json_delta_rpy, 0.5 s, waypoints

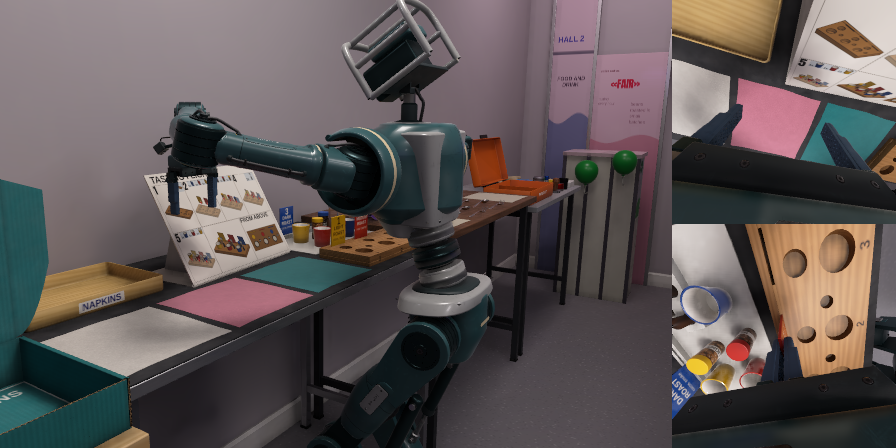R 332 -349 954, -1 1 -100, -100 8 1, 3. L 452 268 1044, 0 0 -100, 0 -100 0, 110. Base. Camera -527 1252 1263, 51 -84 -19, -86 -52 0

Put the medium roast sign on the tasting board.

{"right": {"position": {"x": 0.2, "y": 0.0, "z": -9.2}}, "base": {"forward": -0.2, "left": -0.2, "turn_left": 0.0}}
